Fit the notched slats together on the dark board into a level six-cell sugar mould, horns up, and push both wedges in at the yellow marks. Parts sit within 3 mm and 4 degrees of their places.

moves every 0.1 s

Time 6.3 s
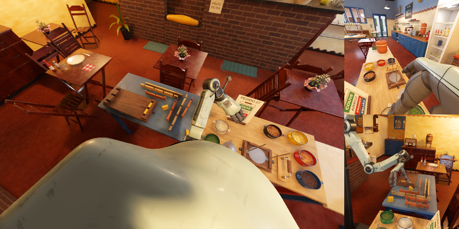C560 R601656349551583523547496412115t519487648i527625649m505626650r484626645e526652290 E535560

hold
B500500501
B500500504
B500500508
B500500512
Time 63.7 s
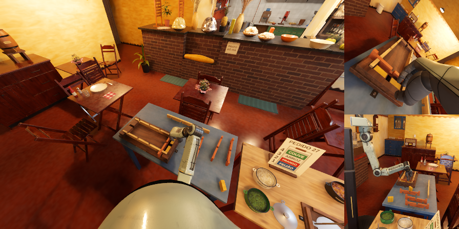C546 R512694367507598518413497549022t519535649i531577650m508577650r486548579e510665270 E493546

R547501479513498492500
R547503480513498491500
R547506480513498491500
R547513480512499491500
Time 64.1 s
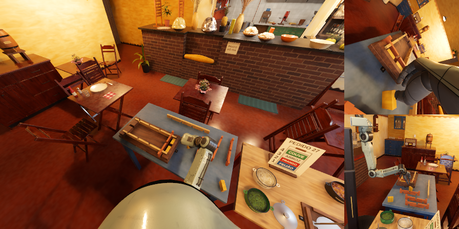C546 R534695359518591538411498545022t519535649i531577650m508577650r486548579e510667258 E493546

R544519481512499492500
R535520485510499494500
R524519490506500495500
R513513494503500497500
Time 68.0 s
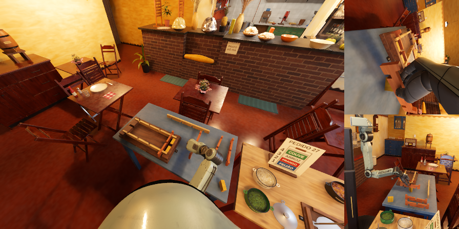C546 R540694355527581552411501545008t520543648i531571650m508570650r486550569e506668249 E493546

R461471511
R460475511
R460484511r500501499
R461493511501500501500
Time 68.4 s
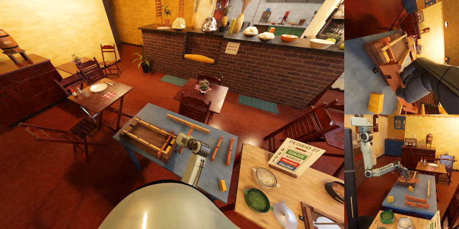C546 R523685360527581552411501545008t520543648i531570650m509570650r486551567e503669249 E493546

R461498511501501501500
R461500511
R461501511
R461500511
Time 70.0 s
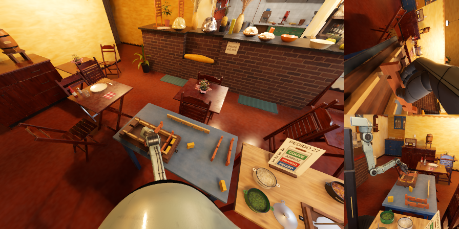C546 R462692377529581552412500548008t520543648i531570650m509570650r486551567e496668257 E493546

R500510500
R500504500
R500501500
hold
hold
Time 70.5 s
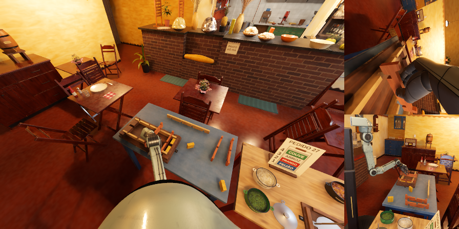C546 R462694377528581552412500548008t520543648i531570650m509570650r486551567e496668257 E493546

R501501499500499501500
R501502499501499501500
R501503499502498501500
R501503499
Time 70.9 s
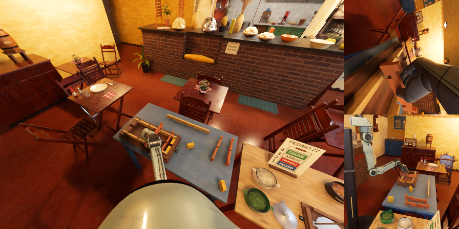C546 R462695377526580554411498546008t520543648i531570650m509570650r486551567e497668255 E493546

R501506499501499501500
R500509499
R500510500
R499511500
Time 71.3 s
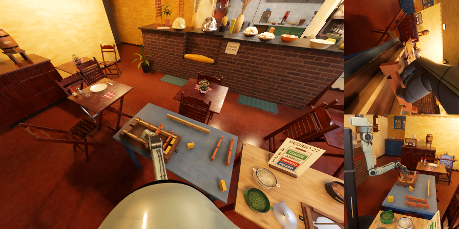C546 R462698377525580554411497545008t520543648i531570650m509570650r486551567e497668254 E493546

R500511500
R500509499
R500506500
R500504500
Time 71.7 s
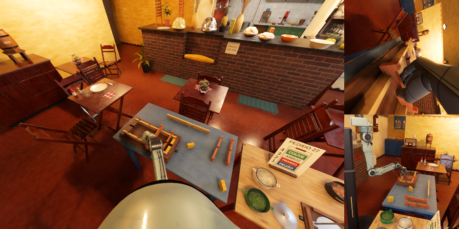C546 R462703377525580554411497545008t520543648i531570650m509570650r486551567e497668253 E493546

R500502500
hold
hold
R500502500t502517494i499492497m499491495
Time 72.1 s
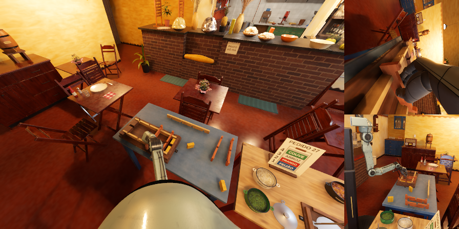C546 R462703377525580554411497545008t520543648i531570650m509570650r486551567e497668253 E493546

R499504500500500499500t501506498i500497499m499497498
R499506500t500501500i500499500m500499500
R500506500t500501500i500499500m500499500
R500505500
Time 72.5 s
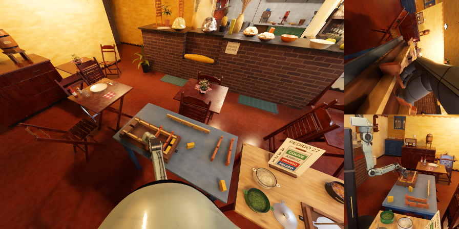C546 R462706377526580554411498545011t520541649i531571650m509571650r486551567e497668253 E493546

R500503500
hold
Rt500503499i499499499
Rt500504499i499498499m500498499
hold
Rt500502499i499501500m500500499
Rt500498499i500505500m500504500
R500499500t500496499i500507500m500506500r500498505
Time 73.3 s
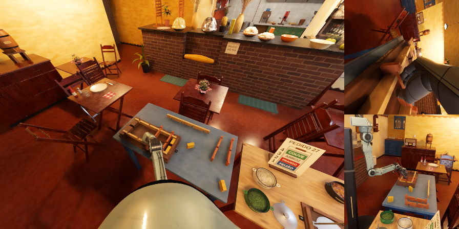C546 R462707377526580554411498545011t519541649i530572650m509572650r486551567e497668253 E493546

Rt500495500m499506500r500497508
R500498500i500502500m499503500r500498509
R500495500i500499500r500499507
R501490500m500499500r500500505
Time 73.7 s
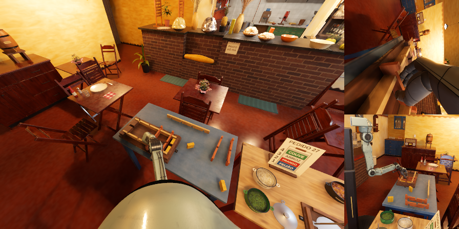C546 R462706377526580554411498545022t519536648i530577650m508578650r486548577e497668253 E493546

R502481500
R505473499
R515476497
R526484496
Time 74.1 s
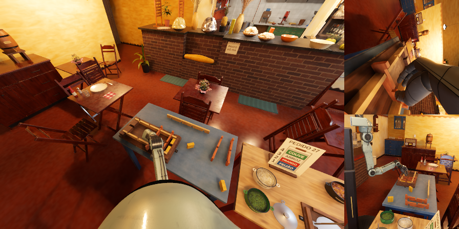C546 R464697376525580555411498545021t519536648i530576650m508577650r486548579e498668253 E493546

R539492494499501500500
R548497492
R551500490
R552501490
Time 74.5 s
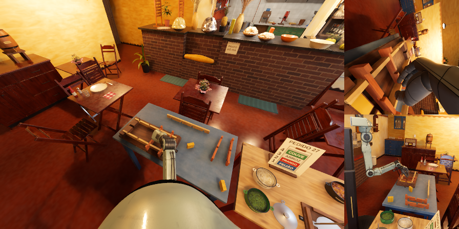C546 R482694373525580554411498545021t519536648i530576650m508577650r486548579e500669249 E493546

R552500491
R552501491
R552501491499501499500
R552501491
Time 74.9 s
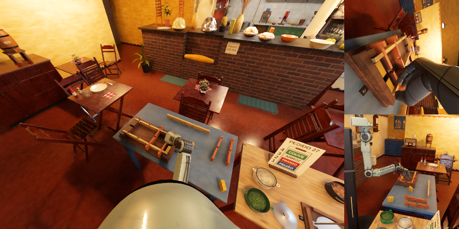C546 R505694369525580554411497545021t519536648i530576650m508577650r486548579e501669247 E493546

R552500491
R552501491
R552501491499501499500
R553500491
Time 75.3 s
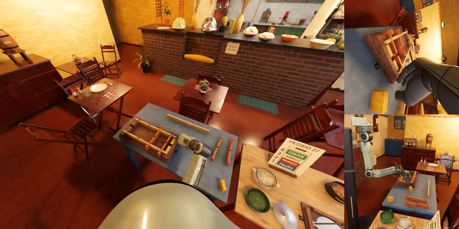C546 R531694364525580554411498546021t519536648i530576650m508577650r486548579e505668251 E493546

R552501491
R552501492499501499500
R552500491
R552500491
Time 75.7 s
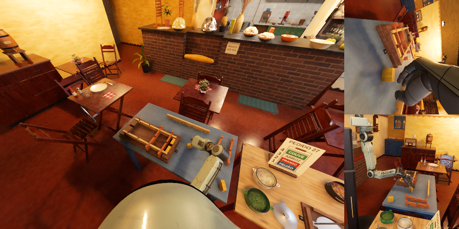C546 R554694360526580553411498546021t519536648i530576650m508577650r486548579e513667257 E493546

R552500491499501499500
R552500491
R552500491
R552500491
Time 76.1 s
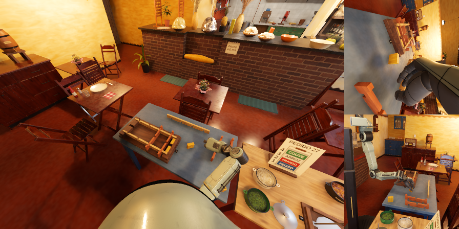C546 R577694356526581553411499546021t519536648i530576650m508577650r486548579e526663263 E493546

R551501491
R551504491499501499500
R550511491
R547518491
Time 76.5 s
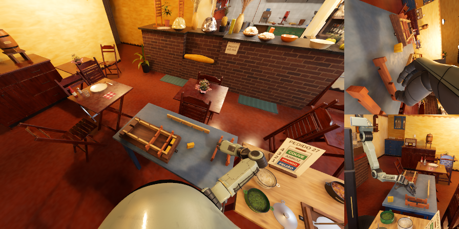C546 R600696352527581553412499547021t519536648i530576650m508577650r486548579e541657267 E493546

R537520493
R526517495
R513511497
R504505499
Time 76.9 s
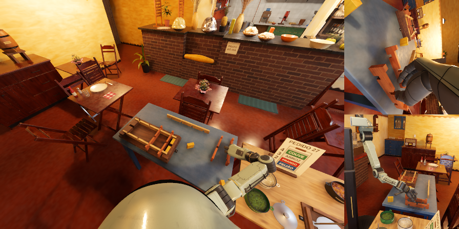C546 R613704349527581552412499547021t519536648i530576650m508577650r486548579e550651269 E493546

R500502500
hold
hold
hold
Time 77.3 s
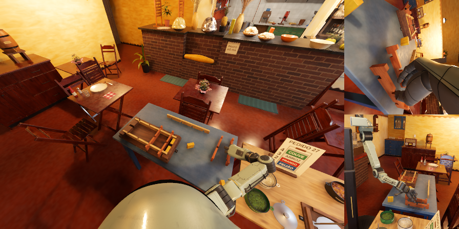C546 R613704349528581552412500547021t519536648i530576650m508577650r486548579e551651269 E493546

R499503500499500500500t500498500i500502500m500502500
R499507500
R499511501
R499513500
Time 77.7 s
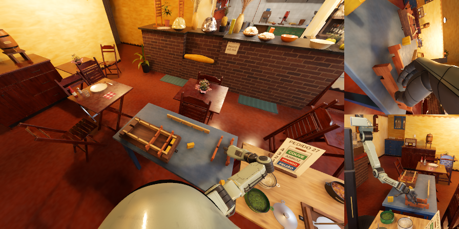C546 R613708350527581551412500547025t519534648i530578650m508578650r486548579e551651269 E493546

R499514500500501499500
R500513500
R500510500
R500505500
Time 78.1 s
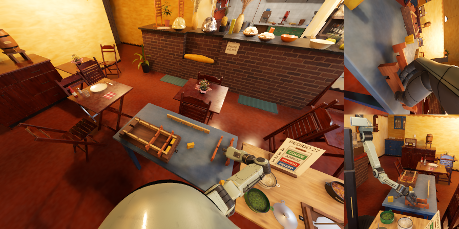C546 R613713350528581551412501548025t519534648i530578650m508579650r486548579e551651269 E493546

hold
R500501500
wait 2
Rt500501500m500499500
Rt500504500i500496500m500495500
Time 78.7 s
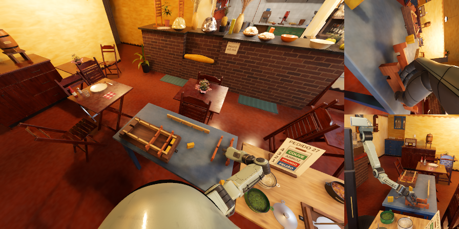C546 R613714350529581551412501548024t519534648i530578650m508578650r486548579e551651269 E493546

hold
Rt500504500i500496500m500495500
Rt500503500i500496500m500495500
Rt500503500i500496500m500495500
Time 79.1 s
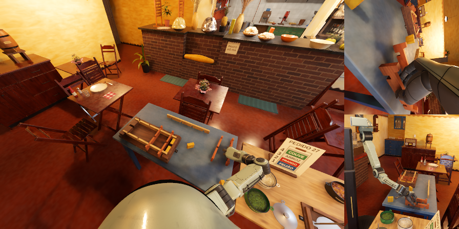C546 R613713350529581551412501548014t519539648i530573650m508571650r486548579e551651269 E493546

Rt500503500i500496500m500495500
Rt500499500i500496500m500500499
Ri500496500m500501500
Rt501504499i500499499m500497499
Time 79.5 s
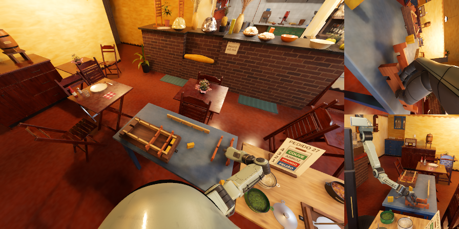C546 R613713350529581551412501548013t519538649i531569650m508571650r486548579e551651269 E493546

Rt502514496i499496498m500493498r500500498
Rt503523493i498493497m499489496r500500496
R500499500t503524492i498490497m499489495
R499496500r500500496
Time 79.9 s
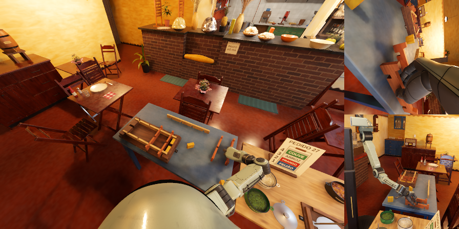C546 R613713350529581551412501548008t520542648i530570650m508569650r486548576e551651269 E493546

R499492500t502521492i499489496m499488494r500500497
R497483500r500500497
R493473501r500501497
R483468504
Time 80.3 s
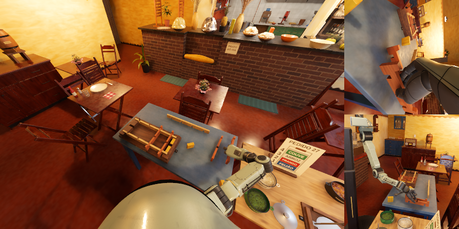C546 R611706350529581551412501548008t520542648i531569650m508569650r486549572e548653268 E493546

R473467507r500501497
R465467509
R460469510r500501497
R458476510500499501500
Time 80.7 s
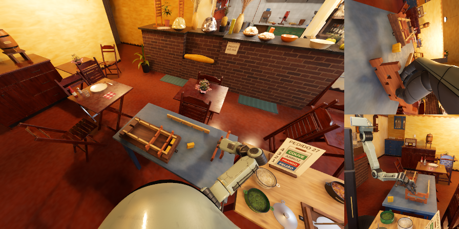C546 R597691353529581551412501548008t520542648i531569650m508569650r486550569e538658267 E493546

R457484510
R458492510t501521492r500501499
R458498510
R458500510
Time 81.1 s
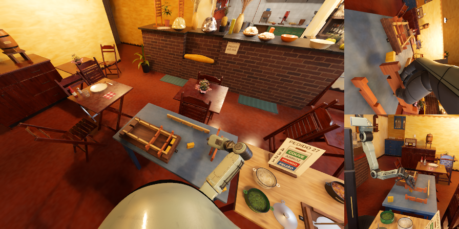C546 R578687358528581551412501548008t520542648i531569650m508569650r486551567e527662265 E493546

R458500510
R458500510
R458500510
R459500509
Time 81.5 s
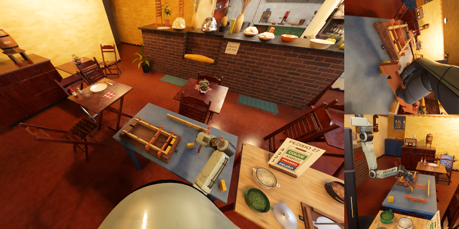C546 R557687363528581551412501548008t520542648i531569650m508569650r486551567e518665262 E493546

R459500509
R458500510
R458499510
R458500510
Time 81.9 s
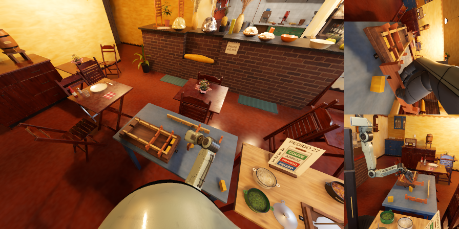C546 R538687367528581551412501548008t520542648i531569650m508569650r486551567e510667258 E493546

R458500509
R459499509
R459500509
R458500510
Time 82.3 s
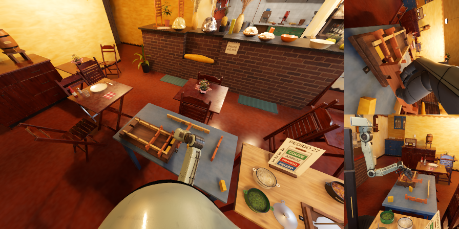C546 R521687371529581551412501548008t520542648i531569650m508569650r486551567e505668256 E493546

R458500510
R458500509
R458499509501500501500
R459499510
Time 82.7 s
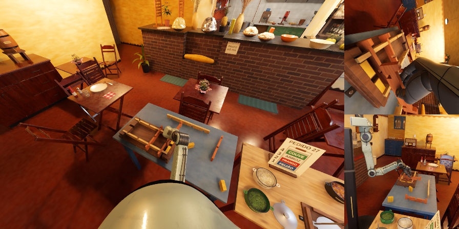C546 R503687375529581551412501548008t520542648i531569650m508569650r486551567e502668256 E493546

R459500510
R458500510
R458499509
R458499509
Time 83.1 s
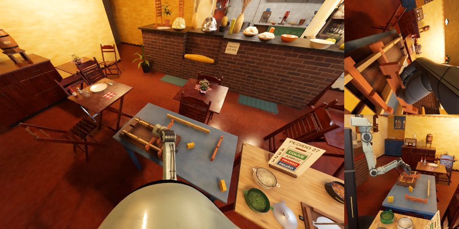C546 R481687380529581551412501548008t520542648i531569650m508569650r486551567e499667259 E493546

R459500510
R459500510
R458500509
R458499509
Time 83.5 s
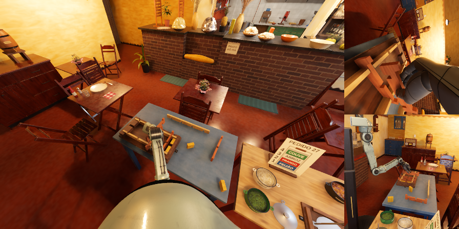C546 R463687384529581551412501548008t520542648i531569650m508569650r486551567e495666265 E493546

R459500509
R458500510
R459501509
R463505508t501521493m499487494
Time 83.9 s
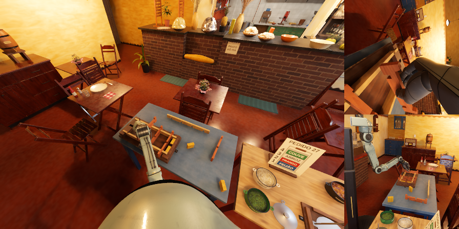C546 R444688389529581551412501548008t520542648i531569650m508569650r486551567e489664272 E493546

R470510507
R481513504
R491513502
R497509501
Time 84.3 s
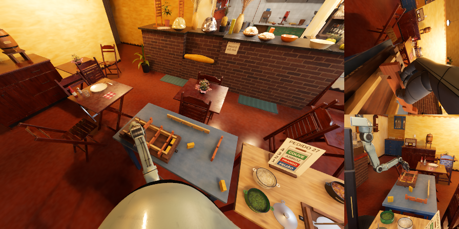C546 R437694391528581551412501548008t520541648i531569649m508568650r486551567e485662275 E493546

R500505500
hold
hold
hold
R500501499501499500500
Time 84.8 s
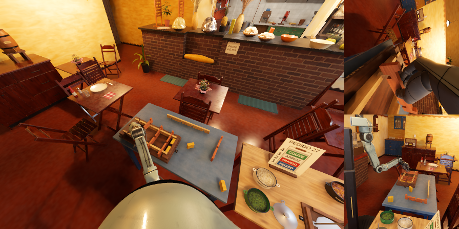C546 R437694391528581551412500547008t520541648i531569649m508568650r486551567e485662274 E493546

R499502499501498500500
R499502499501498499500
R500502499501498499500
R500506499
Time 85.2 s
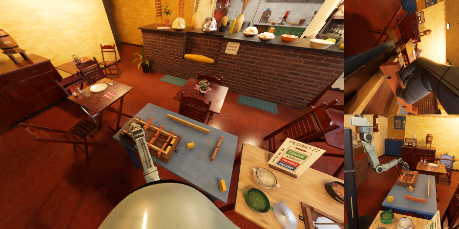C546 R436696390527580554411500545008t520541648i531569649m508568650r486551567e486663273 E493546

R500509500
R500510500
R500510500
R500510500
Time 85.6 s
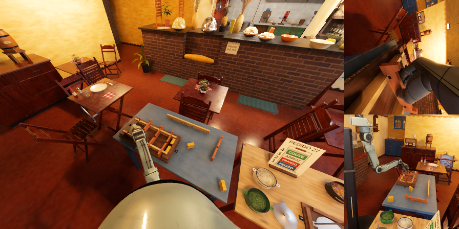C546 R436700390527580553411500545008t520541648i531569649m508568650r486551567e486663273 E493546

R500510500
R500507500
R500504499
hold
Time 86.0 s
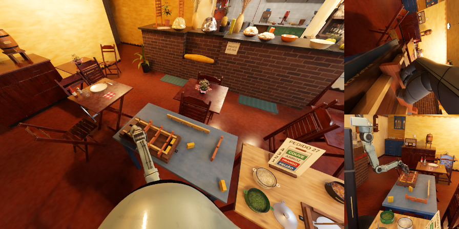C546 R436703390527580553411500545008t519541648i531569649m508569650r486551567e486663272 E493546

R500500500
R500500500t500521493
hold
R500500500t500516495i498492497m500490495
R500502500t500505498i499497499m500497498
R500504501500501501500t500501500i500499500m500499500
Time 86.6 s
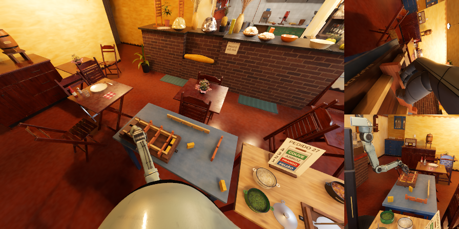C546 R436704390527580553411500545009t519541648i530569649m508569650r486551567e486663272 E493546

R500506501t500501500
R500506500i500499500
R500505499
R500503500
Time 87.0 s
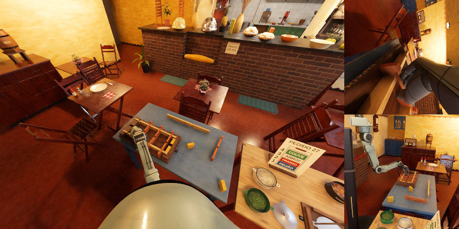C546 R436706391527580553411499546011t519539649i531570650m508569650r486551567e486663272 E493546

R500502500t500504499
hold
Ri500498499
Rt501505499m499498499
Rt501503499i500500499m499500499
R500500500t501499499i500504500m499504499
R500499500t501497499i500507500m500508499r500498504
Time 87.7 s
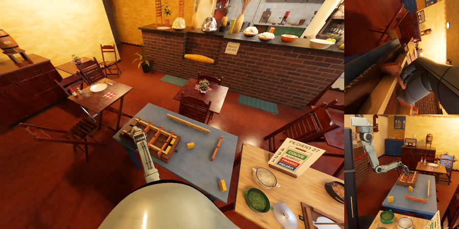C546 R436707391527580553411500546012t519539648i531571649m507571650r486551567e486663272 E493546

Rt501496499i500507500m501508499r500497507
R500498500t500496500i500504500m501504500r500498509
R500494500t500499501r500499507
R500489500t500500501r500500505
